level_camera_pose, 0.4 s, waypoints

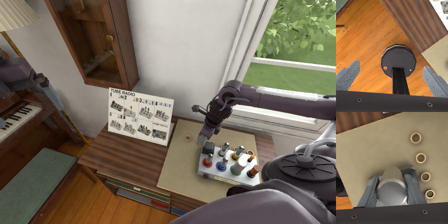R 165 576 393, -15 99 9, 48 0 88, 42. L -332 248 237, 0 100 0, 88 0 48, 110. Base. Head -29 46. Camera 798, 0 72 69, 100 0 0
R541644348485599509548500588042 L417562309500600500588500548110 B500500500 E500500

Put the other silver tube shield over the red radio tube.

R552642334485599508548500588033 E501500
